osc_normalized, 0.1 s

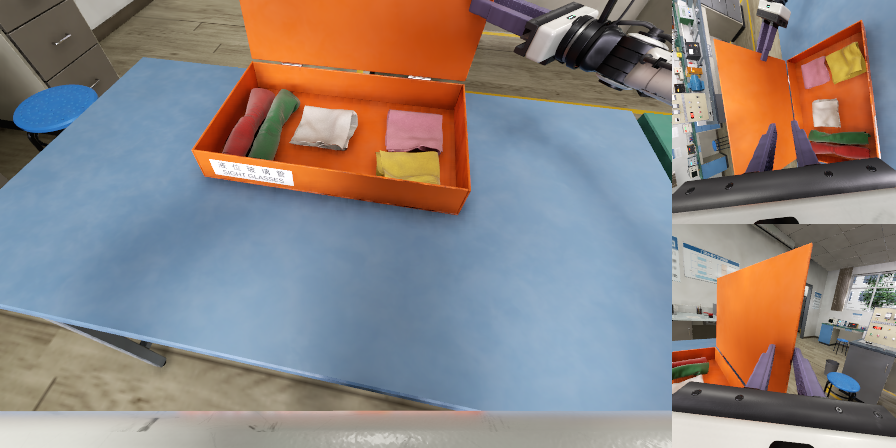R 802 -274 226, 81 59 0, 59 -81 -1, 33. L 633 31 382, 60 -33 -73, -73 15 -66, 27. Base. Head 0 55. Camera 142 -1 462, 57 0 -82, 0 -100 0

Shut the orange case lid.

[-0.023, 0.008, 0.007, -0.026, -0.013, 0.014, 0.50, 0.000, 0.000, 0.000, 0.000, 0.000, 0.000, 0.58, 0.000, 0.000, 0.000, 0.000, 0.000]
